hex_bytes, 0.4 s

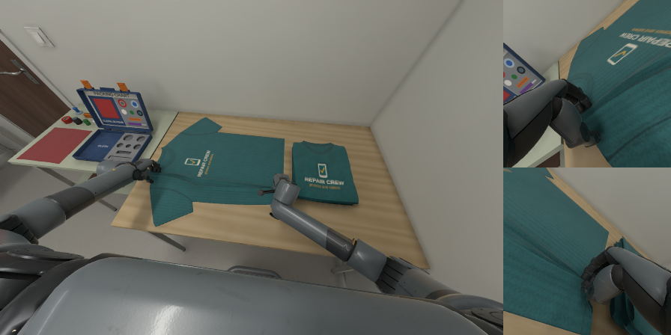R 117 704 379, 0 100 3, 13 -3 99, 0, tips 18 45 119, 25 60 123, 6 61 124, -14 58 121. L -486 703 460, 1 100 2, -13 2 -99, 47, tips 17 -11 123, 26 -74 125, 6 -75 124, -15 -73 121. Base. Head 7 54. Camera 1520, 0 81 58, 100 0 0

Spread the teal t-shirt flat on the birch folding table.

8008027F4800800800FFF80080D7FD7FF7EF8008007E17F98027F28017FD8087F3800800800A887FB7D080D7F483D80180084780080784E800800800800800800
